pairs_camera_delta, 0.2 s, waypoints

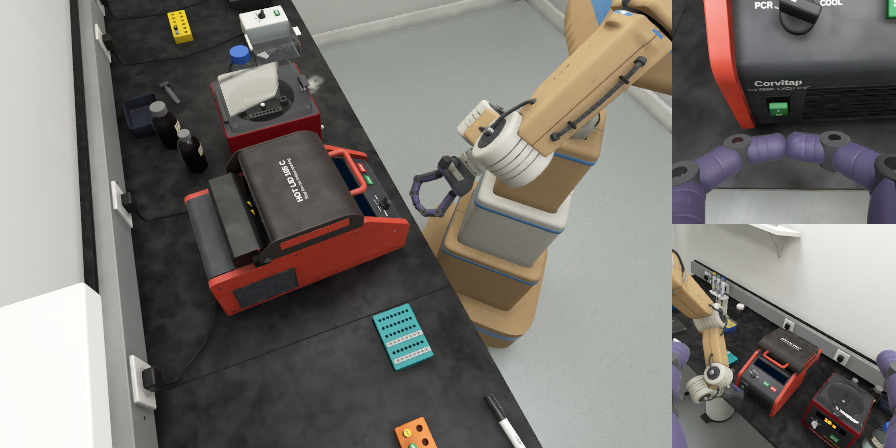R 375 -709 667, -57 78 -25, -82 -56 12, 126, tips 0 -74 146, 0 74 147. L 181 -38 955, -71 58 40, -38 -79 48, 0, tips 0 8 130, 0 -5 130. Camera 878, -1 -53 -85

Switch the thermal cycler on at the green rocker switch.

R: position x=+0 y=+0 z=+1 | L: position x=-17 y=+21 z=+18 rotation rx=-2.2 ry=-1.3 rz=-1.5 thumb thumb_x=+0 thumb_y=-2 thumb_z=-1 index index_x=+0 index_y=+2 index_z=-2
